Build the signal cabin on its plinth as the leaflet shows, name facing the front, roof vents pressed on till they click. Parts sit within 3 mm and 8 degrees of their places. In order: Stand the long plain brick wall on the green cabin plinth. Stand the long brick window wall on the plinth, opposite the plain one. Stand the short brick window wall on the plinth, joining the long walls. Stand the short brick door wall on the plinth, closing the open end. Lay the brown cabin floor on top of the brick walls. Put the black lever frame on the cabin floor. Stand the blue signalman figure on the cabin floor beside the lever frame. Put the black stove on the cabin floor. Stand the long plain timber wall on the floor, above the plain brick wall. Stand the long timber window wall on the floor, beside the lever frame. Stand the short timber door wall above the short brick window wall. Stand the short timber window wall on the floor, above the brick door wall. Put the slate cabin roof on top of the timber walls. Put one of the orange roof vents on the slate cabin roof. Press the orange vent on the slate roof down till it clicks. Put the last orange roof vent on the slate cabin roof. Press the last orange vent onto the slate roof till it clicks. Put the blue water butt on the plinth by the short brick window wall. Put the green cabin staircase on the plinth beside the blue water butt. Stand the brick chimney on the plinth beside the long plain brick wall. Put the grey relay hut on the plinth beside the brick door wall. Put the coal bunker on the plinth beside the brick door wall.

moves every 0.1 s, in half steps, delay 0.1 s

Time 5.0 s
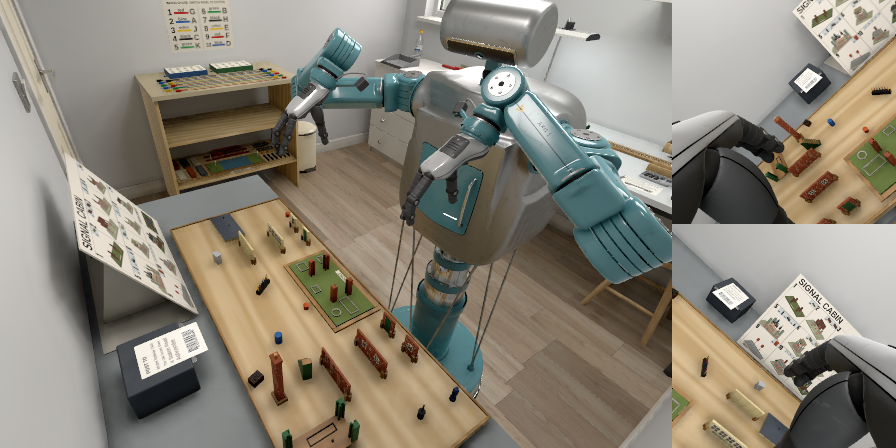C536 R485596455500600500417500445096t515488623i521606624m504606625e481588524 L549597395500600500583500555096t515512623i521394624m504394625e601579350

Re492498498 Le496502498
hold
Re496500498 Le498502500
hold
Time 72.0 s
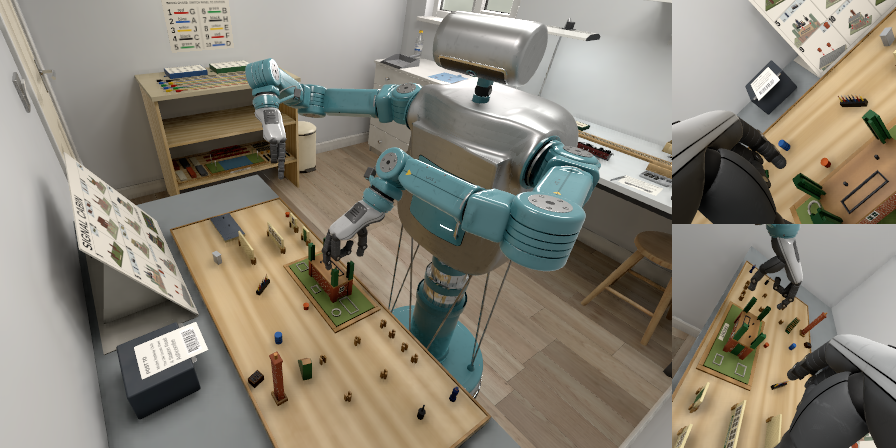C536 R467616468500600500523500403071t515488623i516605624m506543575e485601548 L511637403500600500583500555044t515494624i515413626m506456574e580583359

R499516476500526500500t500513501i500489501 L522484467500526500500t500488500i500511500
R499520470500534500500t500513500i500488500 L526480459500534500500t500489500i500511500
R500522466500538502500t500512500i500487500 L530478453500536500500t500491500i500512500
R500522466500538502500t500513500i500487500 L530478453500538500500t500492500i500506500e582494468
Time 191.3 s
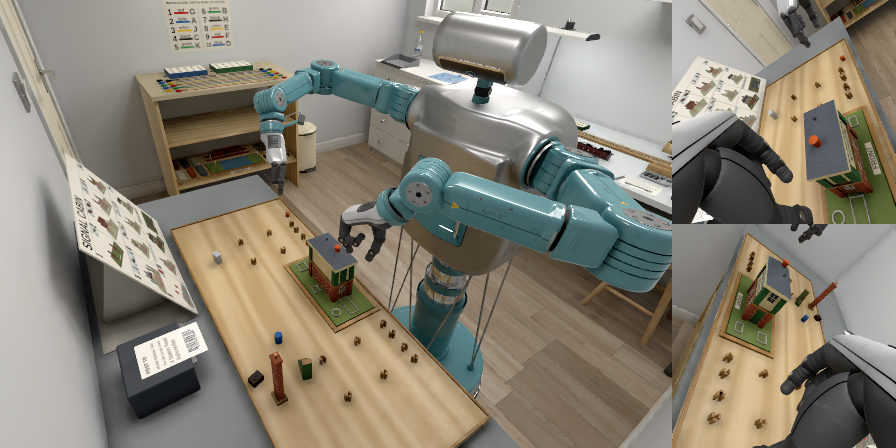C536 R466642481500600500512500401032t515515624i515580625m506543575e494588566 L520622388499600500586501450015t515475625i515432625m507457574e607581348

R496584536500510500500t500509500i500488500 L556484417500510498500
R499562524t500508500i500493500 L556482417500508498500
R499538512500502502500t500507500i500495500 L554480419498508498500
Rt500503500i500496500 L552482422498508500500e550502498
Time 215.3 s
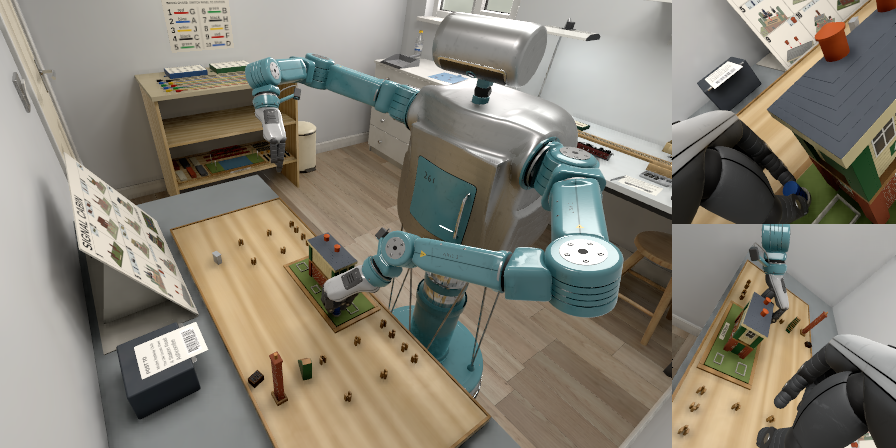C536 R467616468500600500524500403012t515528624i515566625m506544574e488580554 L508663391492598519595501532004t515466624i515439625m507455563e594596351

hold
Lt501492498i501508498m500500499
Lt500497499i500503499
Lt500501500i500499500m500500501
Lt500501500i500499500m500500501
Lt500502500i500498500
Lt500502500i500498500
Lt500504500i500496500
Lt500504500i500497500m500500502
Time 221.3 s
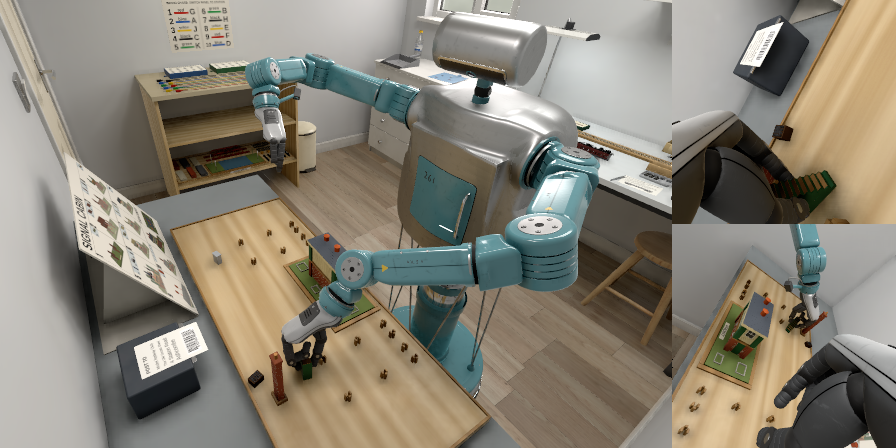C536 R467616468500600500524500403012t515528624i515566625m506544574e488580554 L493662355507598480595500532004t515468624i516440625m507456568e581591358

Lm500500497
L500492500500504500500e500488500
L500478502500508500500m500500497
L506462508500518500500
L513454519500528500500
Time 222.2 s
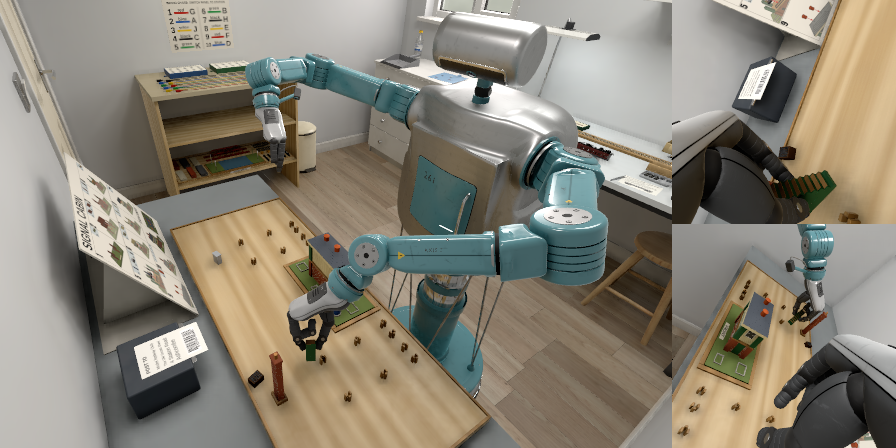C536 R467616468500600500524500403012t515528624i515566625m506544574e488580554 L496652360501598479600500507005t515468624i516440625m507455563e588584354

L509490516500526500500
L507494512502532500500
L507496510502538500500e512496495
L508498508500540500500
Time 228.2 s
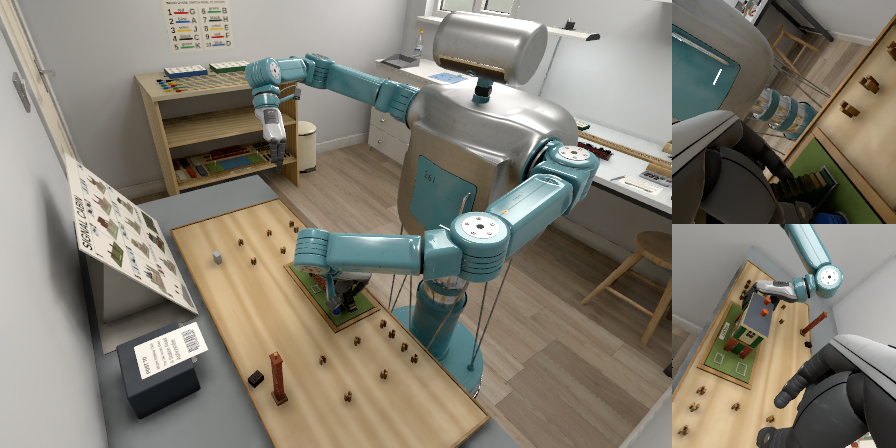C536 R467616468500600500524500403012t515528624i515566625m506544574e488579554 L514661398489598518416501445012t516472624i515434625m507456565e565602373

L502492500m500500504
L502478496m500500502
L504468492m500500502
L506468492e507478486
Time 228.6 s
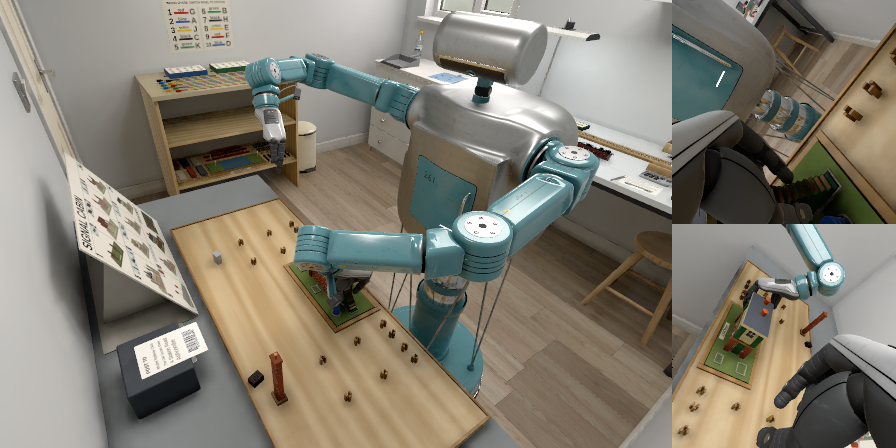C536 R467616468500600500524500403012t515528624i515566625m506544574e488579554 L515657397489598518416500445013t516473624i515433625m507457570e565600372

L506476492m499500502e509480488
L502488496m499500502
Lm500500502
Lm500500502
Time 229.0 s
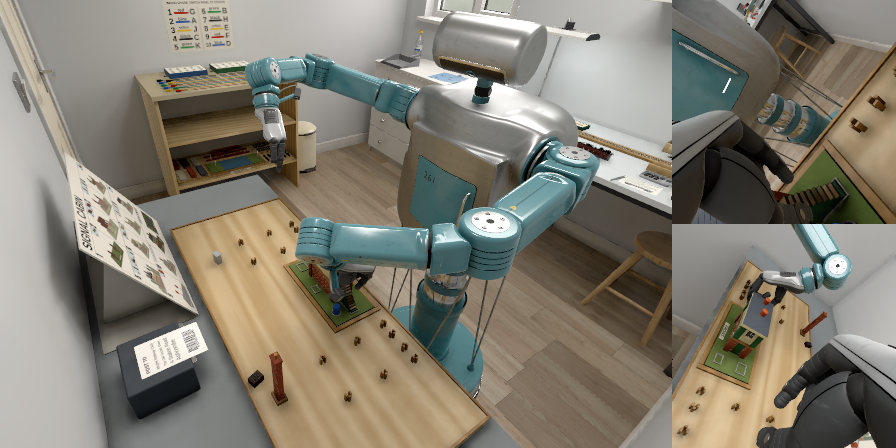C536 R467616468500600500524500403012t515528624i515566625m506544574e488579554 L515653397489598518416500445012t515473624i516433625m506458572e566598371

Lm500499502
R498500498 L500498498t500503500i500497500
R486502491 L495486488500496500500t500504500i500496500
R471504483500498500500 L487472477502492500500
R449506471500496500500 L480468467504484502500
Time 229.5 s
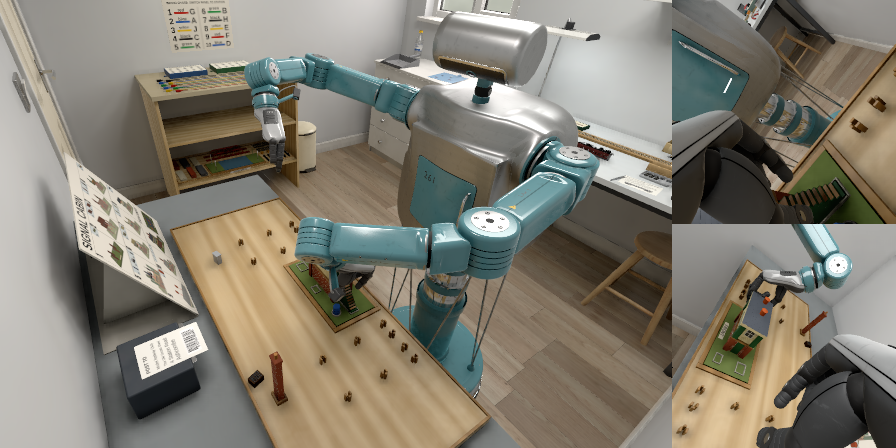C536 R465616467500600500524500403012t515528624i515566625m506544574e487579551 L515652395489598517417501444017t515476624i516430625m506457574e566597371

R434508463500494500500 L478472461504478504500
R424510456500494500500 L482480463504472504500
R420510454500494502500e477498407 L485486473506466506500
R422510456500494502500e483498401 L487490477506462506500
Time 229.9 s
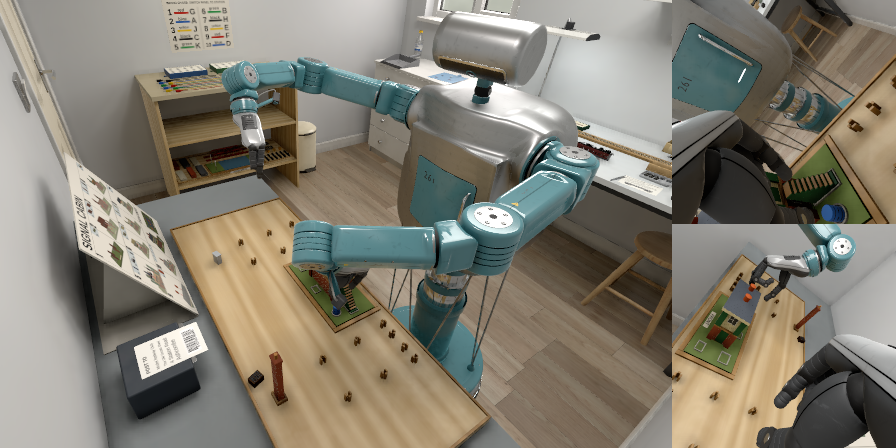C536 R451618459501600500528500404012t515528624i515566625m506544574e482580535 L510646388483597518428501430019t515477624i516429625m506457574e568595369

R430508458500494502500e491502399 L487488473506462506500
R448506467500496502500e496504414 L484486467504464506500
R463504478500498502500e501500434 L480484463504464508500
R480502491e500500464 L478480459504464508500
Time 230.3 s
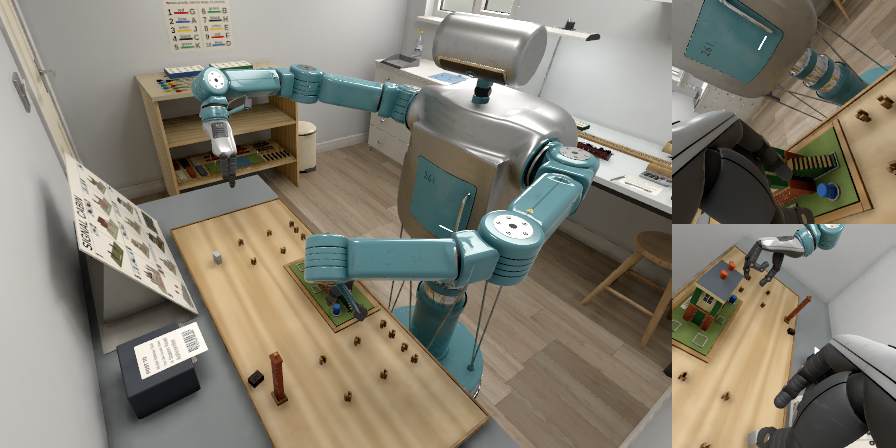C536 R438620451500600500532500405012t515528624i515566625m506544574e481580517 L507644382474595516449501414019t515477624i516429625m506457574e573595364

L478480457504464508500
R498500500 L476482457504464508500
L476482459502462508500
L476482459502462508500e519488485
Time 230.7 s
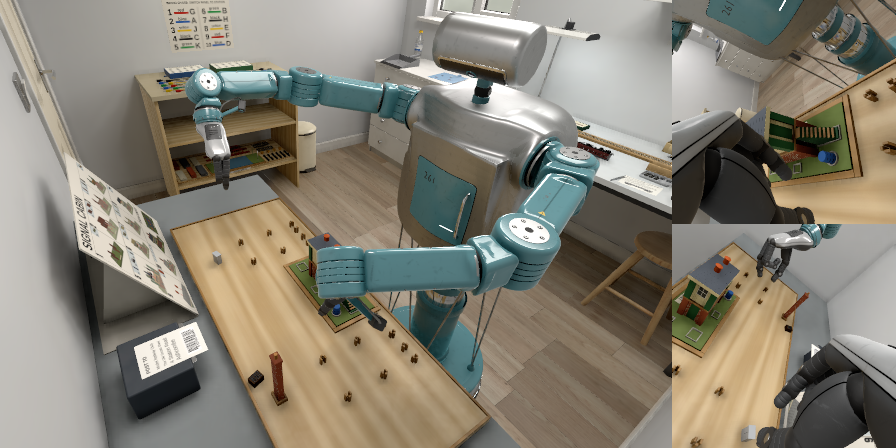C536 R437620451500600500532500405012t515528624i515566625m506544574e481580515 L501640373465593510474501403019t515477624i516429625m506457574e576594361

L476482457502464508500
L476482457500464508500
L474482459500464510500
L476480461500464510500
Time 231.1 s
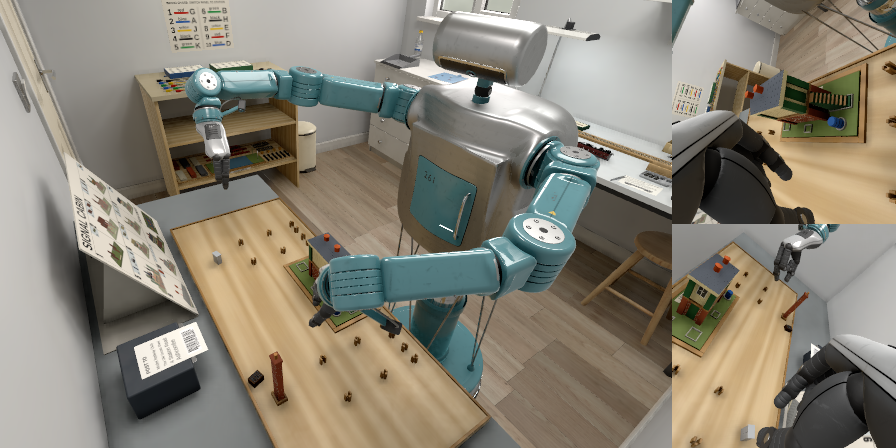C536 R437620451500600500532500405012t515528624i515566625m506544574e481580515 L496636363459591500500500400019t515477624i516429625m506457574e580592358

L478482461500462508500
L480486467498464508500
L481490473498464508500
L485492477496464508500
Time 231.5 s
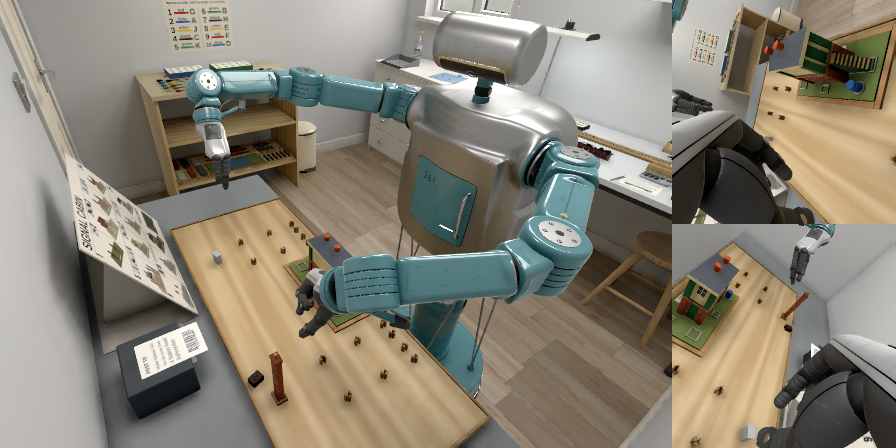C536 R437620451500600500532500405012t515528624i515566625m506544574e481580515 L491632355455588488527500404019t515477624i516429625m506457574e584592356

L487492479496464508500e531486484
L485490475498468508500e518484491
L480490469498472506500
L478496465498480504500
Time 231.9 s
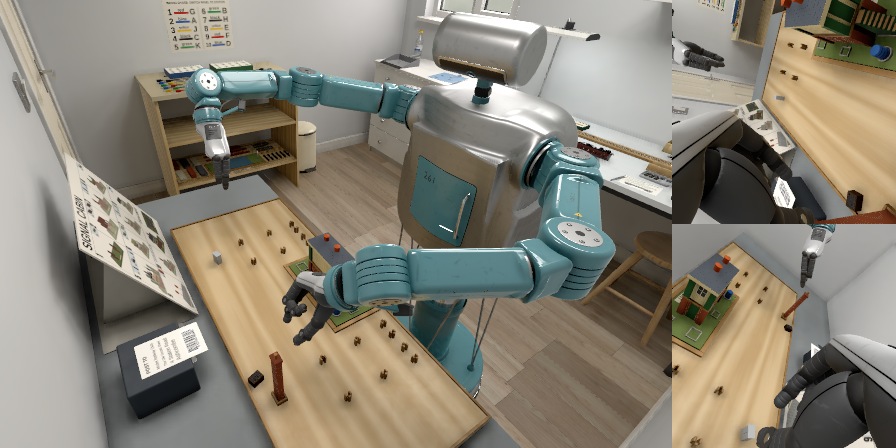C536 R437620451500600500532500405012t515528624i515566625m506544574e481580515 L488630350455586475550500413019t515477624i516429625m506457574e588589354

L480504469498490504500
L487504481
L496502494500498500500
hold
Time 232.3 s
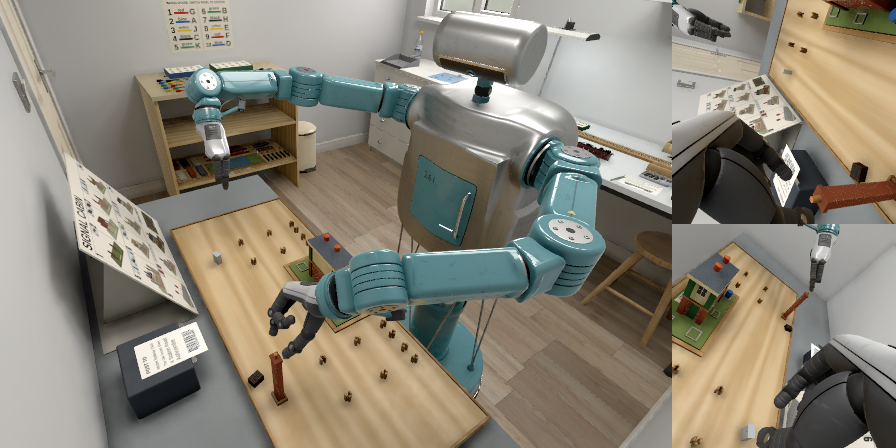C536 R437620451500600500532500405012t515528624i515566625m506544574e481580515 L485630344456585471555501417019t515477624i516429625m506457574e585590355

hold
hold
L496512496
L490524494
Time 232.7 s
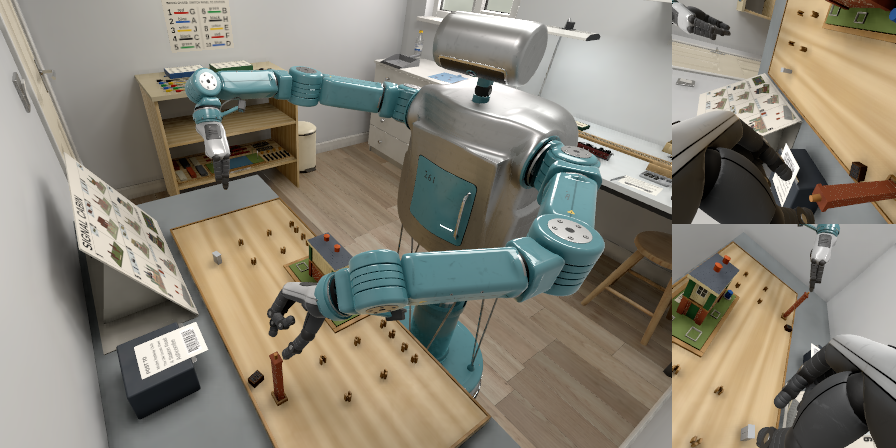C536 R437620451500600500532500405012t515528624i515566625m506544574e481580515 L485631344456585471556500417019t515477624i516429625m506457574e585590355

L488536493
L490540494
L496538496
L498530498
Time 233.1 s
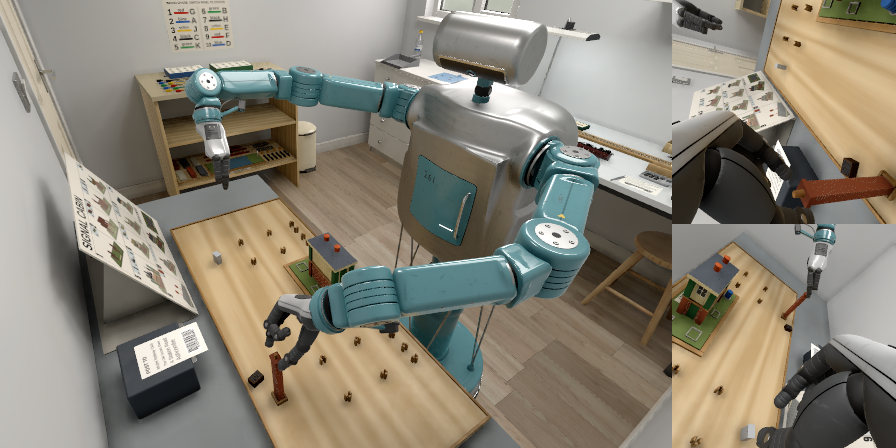C536 R437620451500600500532500405012t515528624i515566625m506544574e481580515 L483638343456585471556500417019t515477624i516429625m506457574e582595357

L500518498
hold
hold
Lt500497500i500503500
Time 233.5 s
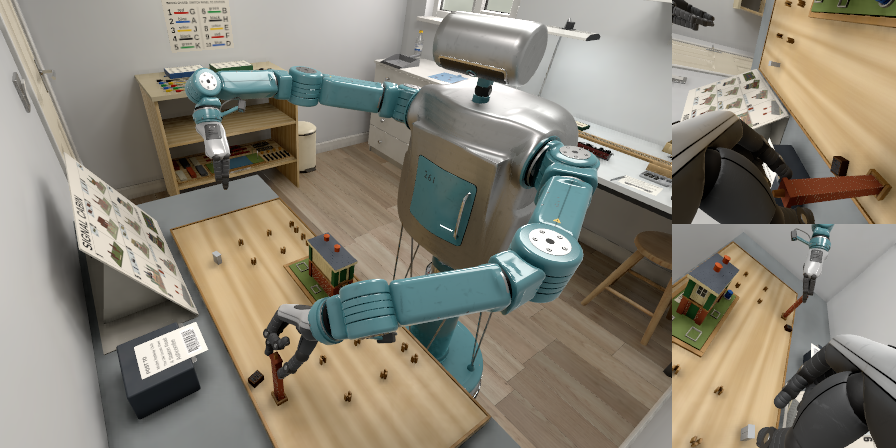C536 R437620451500600500532500405012t515528624i515566625m506544574e481580515 L483641343456585471556500417019t515477624i516429625m506457574e582596357

Lt500494500i500505500
hold
Lt500495500i500505500
Lt500496500i500505500
Lt500496500i500505500
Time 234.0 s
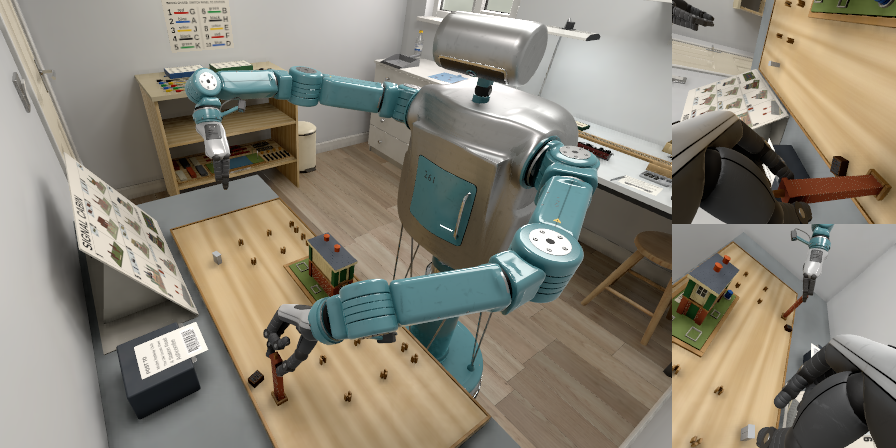C536 R437620451500600500532500405012t515528624i515566625m506544574e481580515 L483641343456585471556500417009t516470624i516435626m506457574e582596357

Lt500496500i500505500
Lt499500500i500502500
Lt500497499i500505499
Lt500492497i501508497m500500497
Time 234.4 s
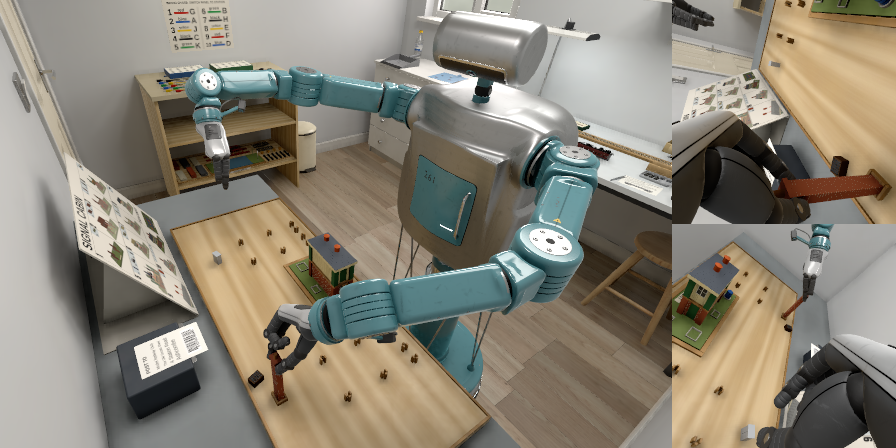C536 R437620451500600500532500405012t515528624i515566625m506544574e481580515 L483641343456585471556500417007t515469625i516438626m506457574e582596357

Lt501489496i501510496
Lt501490497m500500497
Lt501489497i502510497m500500497
Lm500500497
Lm500500497
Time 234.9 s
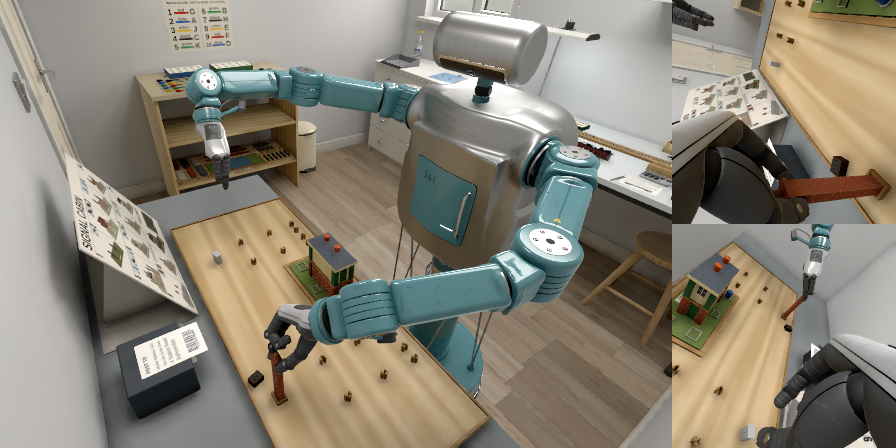C536 R437620451500600500532500405012t515528624i515566625m506544574e481580515 L483641343456585471556500417004t516467624i516439625m506456569e582596357

hold
L500490502m500500497
L500472504
L503462522
L509466555t501490498m500500497e531468482
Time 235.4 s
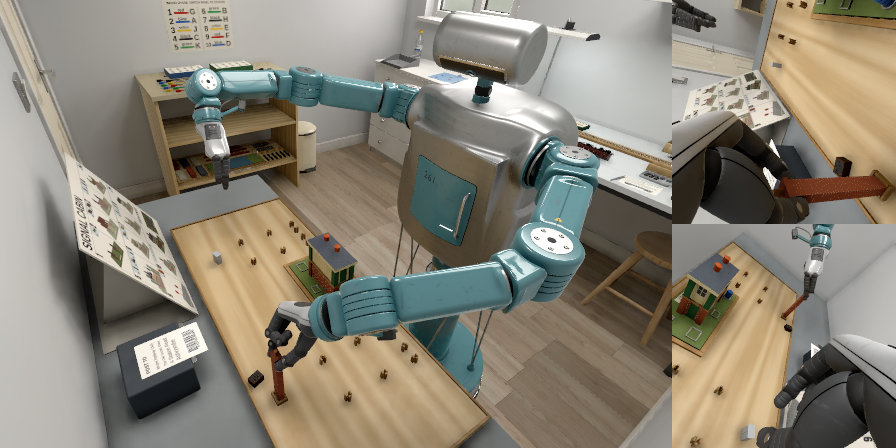C536 R437620451500600500532500405012t515528624i515566625m506544574e481580515 L483638344456585471556500417004t515467624i516439625m506456566e583594357

L516476583
L519484597500502500500
L519490601t501490497m500499499
L521494603
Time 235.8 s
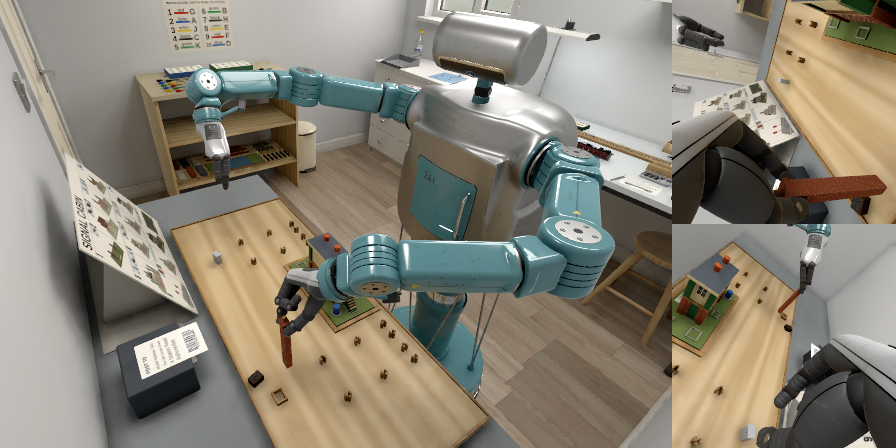C536 R437620451500600500532500405012t515528624i515566625m506544574e481580515 L486633361456585470556500417004t515467624i516439625m506456563e590587353

L519496605e508464500
L519496605e500456506
L519494605e489458511
L519496603
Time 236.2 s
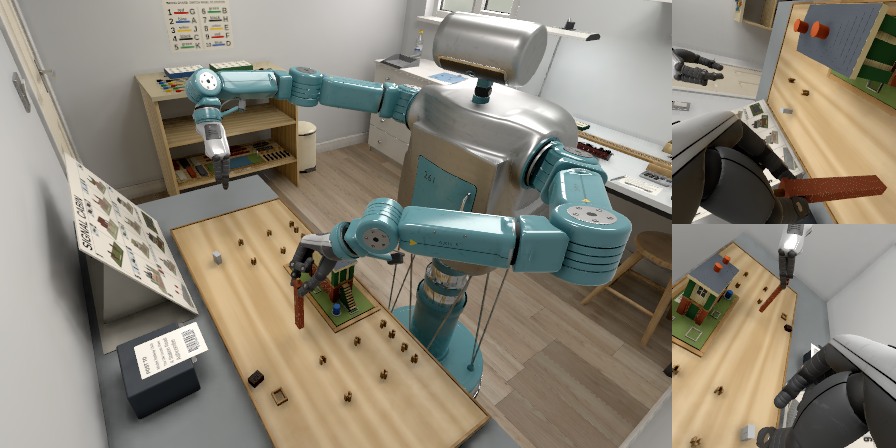C536 R437620451500600500532500405012t515528624i515566625m506544574e481580515 L490632382456584470555500417005t516467624i516439625m507455563e589579354

L519500601
L519508597
L514516579
L509526553
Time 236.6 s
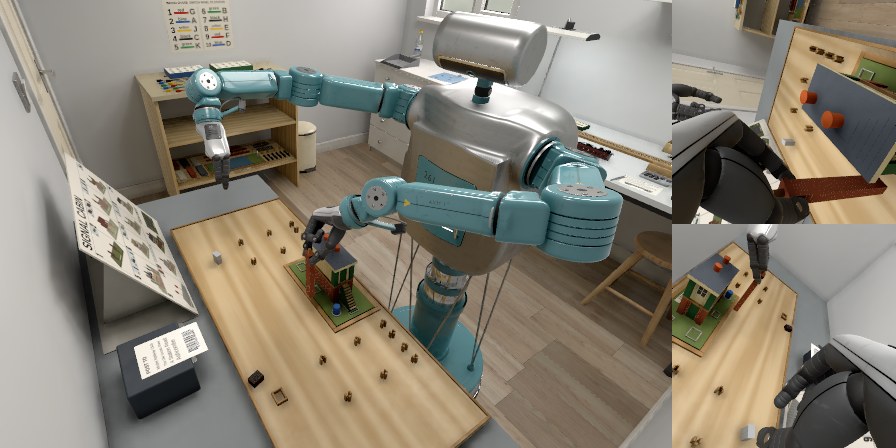C536 R437620451500600500532500405012t515528624i515566625m506544574e481580515 L494633403456585470555500417005t516467624i516439625m507455563e584575358

L505524526
hold
hold
hold
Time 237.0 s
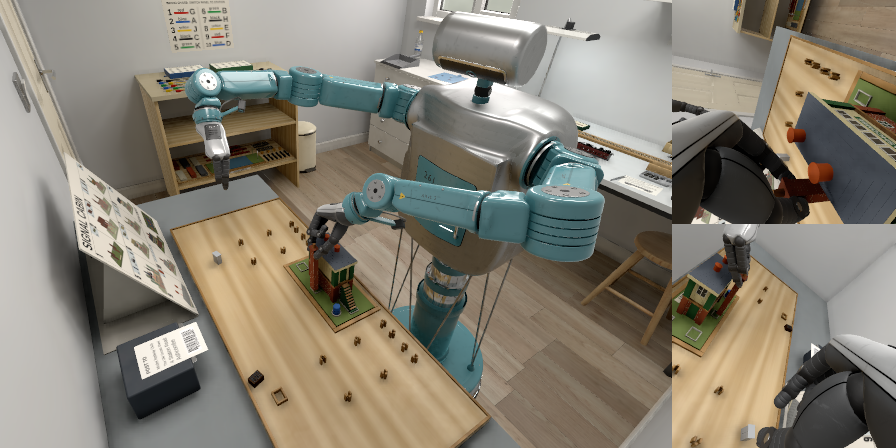C536 R437620451500600500532500405012t515528624i515566625m506544574e481580515 L495636408456585471555500417005t516467624i516439625m507455563e583577358

L504502500502498500500
L506506502504496502500
hold
hold
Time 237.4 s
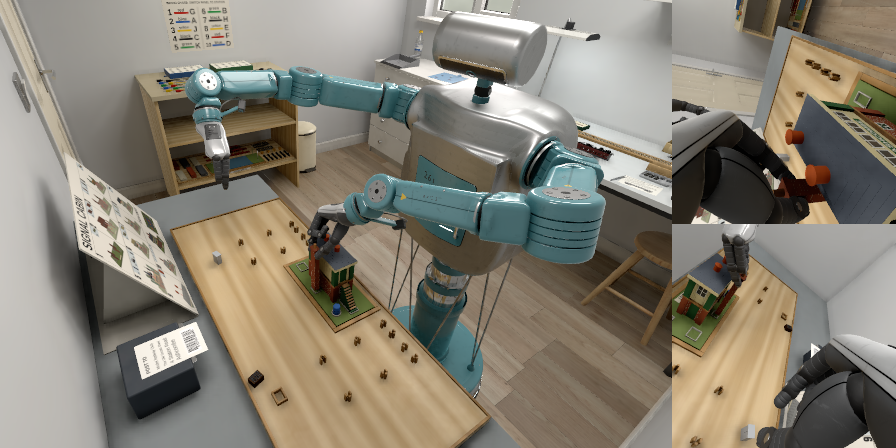C536 R437620451500600500532500405012t515528624i515566625m506544574e481580515 L495637408456585471557502418005t516467624i516439625m507455563e583579358

L500498500500498500500
hold
hold
hold
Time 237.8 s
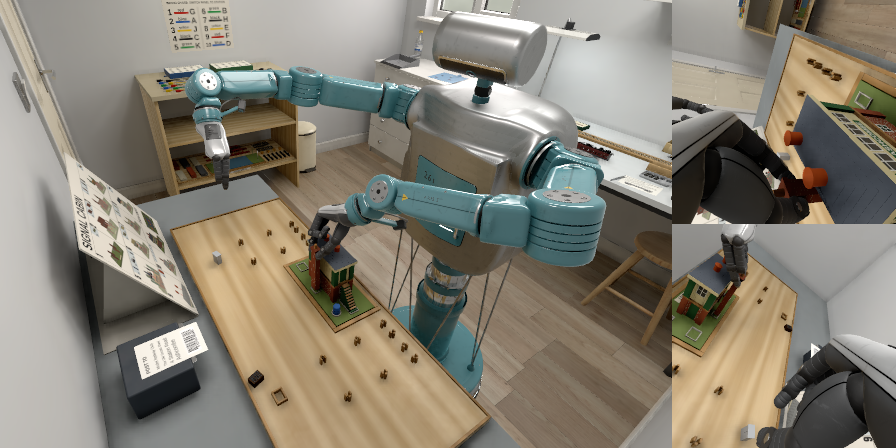C536 R437620451500600500532500405012t515528624i515566625m506544574e481580515 L495637408456585471558502418005t516467624i516439625m507455563e583579358

L500504500
L502510500
L502512500
L502510500
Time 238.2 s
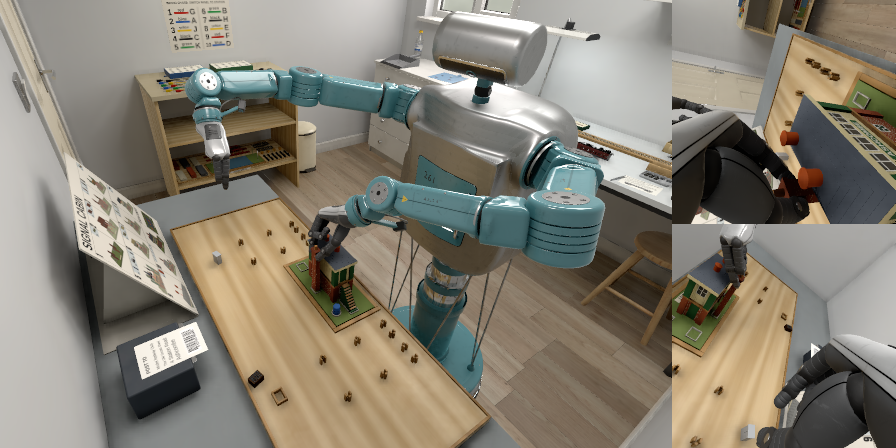C536 R437620451500600500532500405012t515528624i515566625m506544574e481580515 L496639408456585471558502418005t516467624i516439625m506455563e583580357

L500506500
hold
hold
hold
Lt501495499i500505499
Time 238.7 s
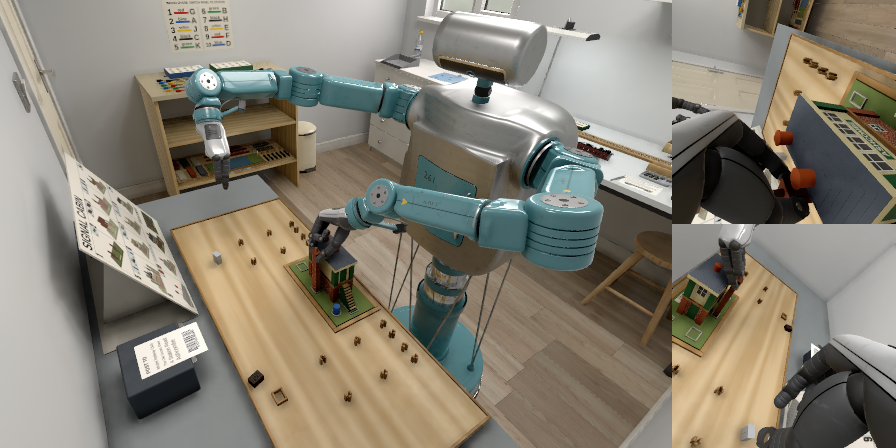C536 R437620451500600500532500405012t515528624i515566625m506544574e481580515 L496639408456585471558502418005t516467624i516439625m507455563e583580357

Lt500501500i500501500
Li500499500
Lt500502500i500499500
Lt500502500i500498500
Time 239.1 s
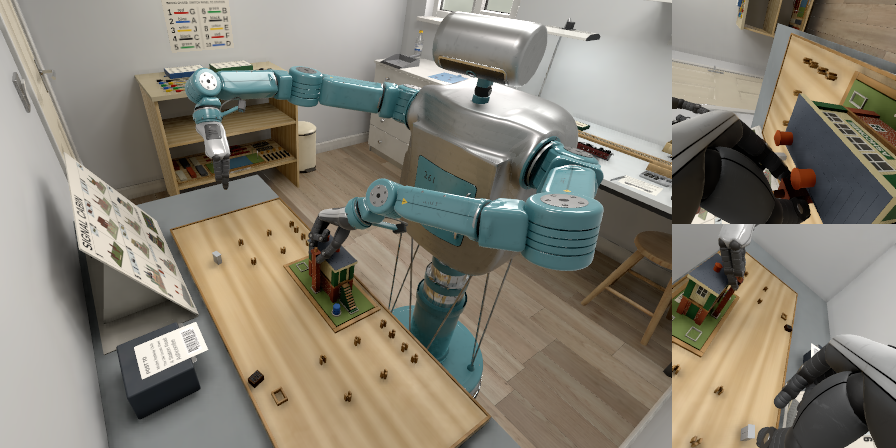C536 R437620451500600500532500405012t515528624i515566625m506544574e481580515 L496639408456585471558502418008t515469624i516437626m507455563e583580357

Lt500503500i500497500
Lt500504500i500496500m500501504
hold
Lm500501508
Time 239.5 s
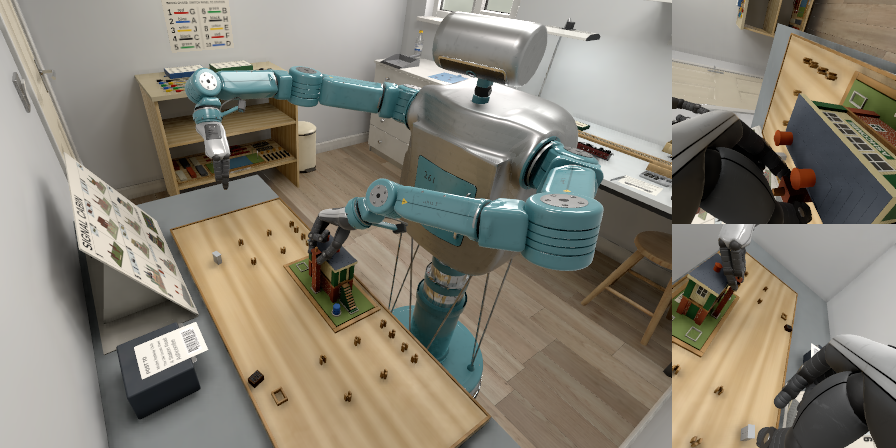C536 R437620451500600500532500405012t515528624i515566625m506544574e481580515 L496639408456585471558502418013t515473624i516433626m507456566e583580357

Li499499500
L500492500m500499504
L500478500m500500502
L500468500m500500502
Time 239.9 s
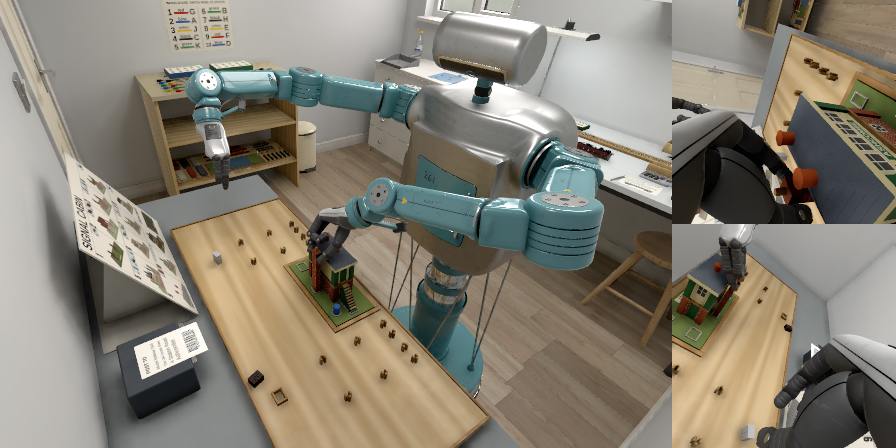C536 R437620451500600500532500405012t515528624i515566625m506544574e481580515 L496637408456585471557502418014t515473624i515432626m507456572e583579357

L500468500
L500476500m500500502
L500488500
hold
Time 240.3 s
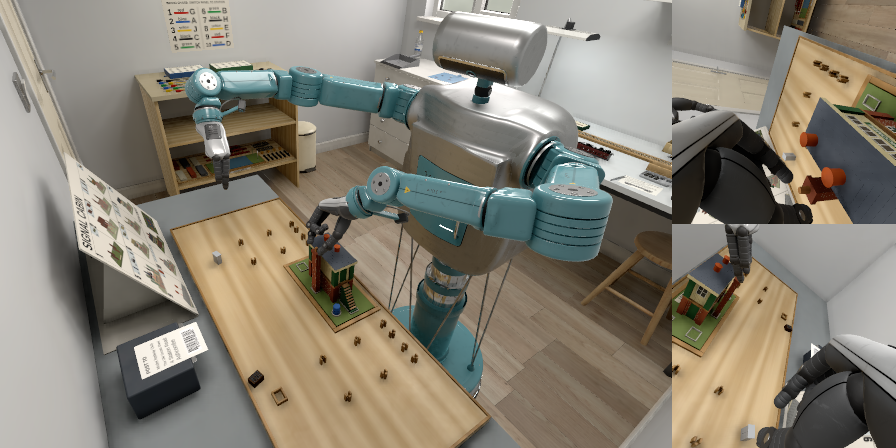C536 R437620451500600500532500405012t515528624i515566625m506544574e481580515 L496632408456585471558502418014t515473624i515432626m507457574e584576358

hold
hold
R498508496500506498500 L508488490t500502500i500498500e512486497
R494516492500516496500 L519476479502498498500e526476491
R491528488502526494500 L532472464506494492500
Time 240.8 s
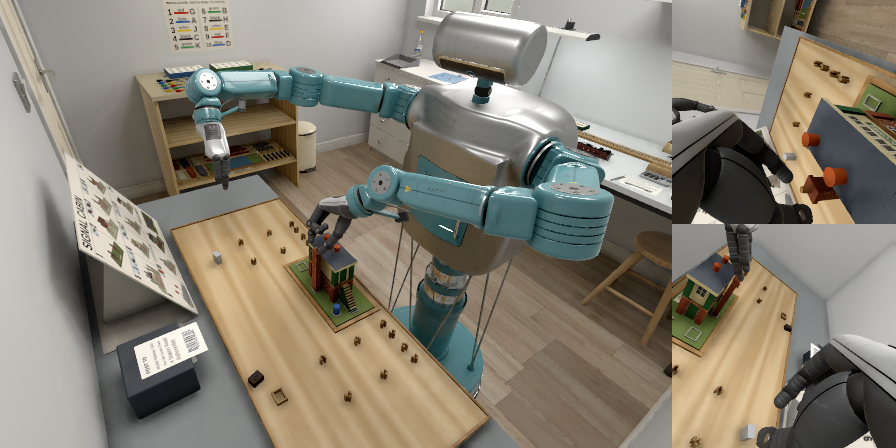C536 R436621450501600500529500404012t515528624i515566625m506544574e481581516 L497631407456585471558502418015t515474624i515431626m507457574e587573357

R487536483502532494500 L540476452509492486500
R483540479500536494500 L547478442513488483500
R483540481500540494500 L553478437515484479500
R485540483500540492500 L559480431517484479500
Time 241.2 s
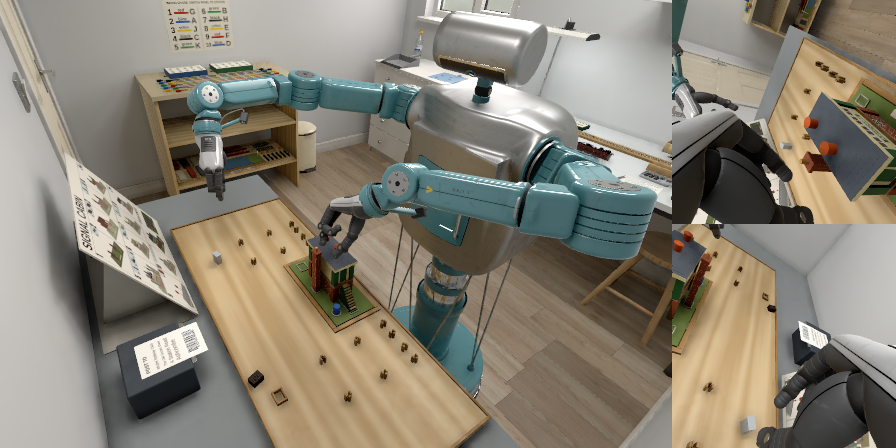C536 R434628447505600501505500400012t515528624i515566625m506544574e480584516 L506626397466591475564502423017t515475624i515431626m507457574e598572352

R485540481498538492500 L564480427517486479500
R485540481498538494500 L564480423517486481500e571510483
R485536483498538494500 L564480421515486481500e567510487
R485532487496538494500 L566482421517486481500e565510491
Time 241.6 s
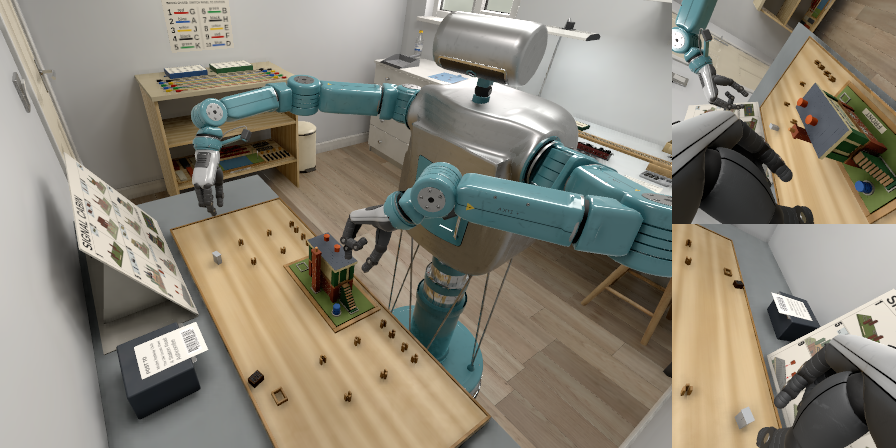C536 R431637443511599498477501403012t515528624i515566625m506544574e480588517 L520622382482597484572502430017t515475624i515430626m507457574e613575348

R489528487496538494500 L566482423517486483500
R491530490496538494500e500496508 L564482425517486483500
R490528492496538494500 L557484431515488485500
R489532489496536494500 L545488444513490489500
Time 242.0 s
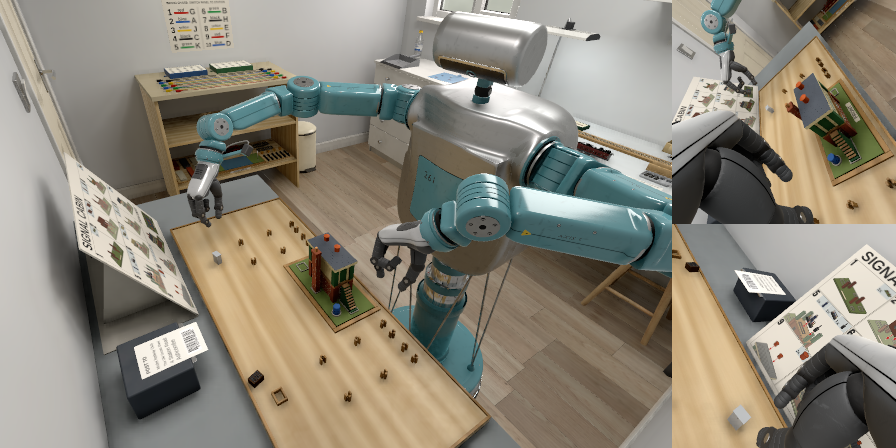C536 R428643440515599492452500413012t515528624i515566625m506544574e480587518 L534618367494600495578501438017t515475624i515430626m507457574e625577347

R487538485496530496500 L530492461508492490500
R487544485496522498500 L515496481
R489542487498512498500 L504498494
R494528494500506500500
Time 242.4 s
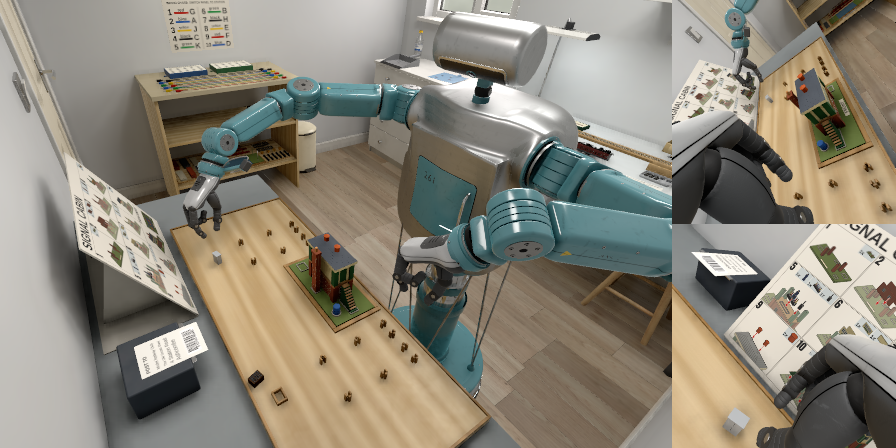C536 R426651437516598487435500424012t515528624i515566625m506544574e480591515 L540616360500600500581500441017t515475624i515430626m507457574e628578347

L500500500
R500500500
hold
hold
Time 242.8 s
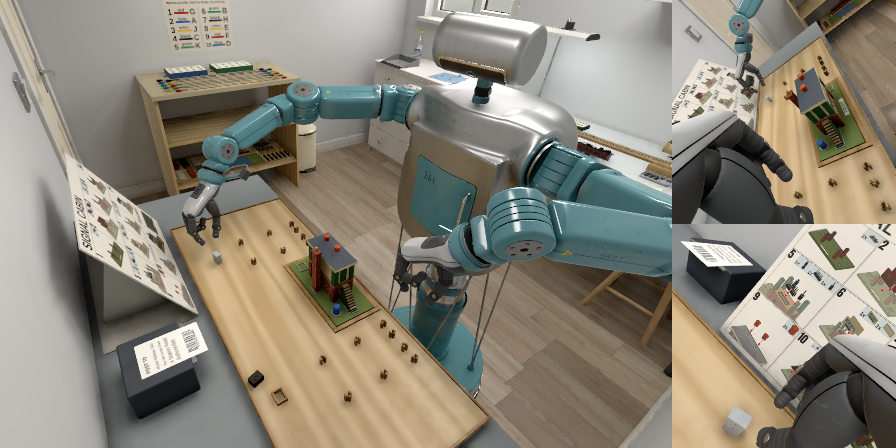C536 R425653436515598486434500425012t515528624i515566625m506544574e480592514 L540616360500600500581500441017t515475624i515430626m507457574e628578347

R508512492
R517524485
R521536479
R519540481
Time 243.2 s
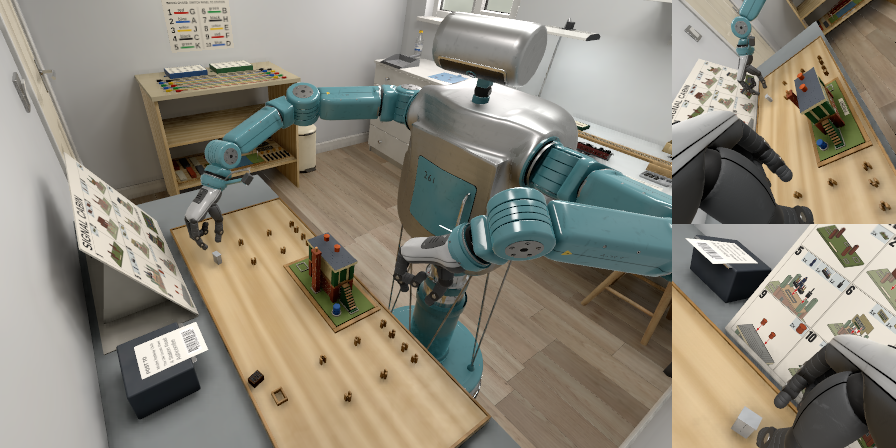C536 R428658434515598487434500425012t515528624i515566625m506544574e480593513 L540616360500600500581500441017t515475624i515430626m507457574e628578347

R513540487
R504534496
R500518500
R500506500
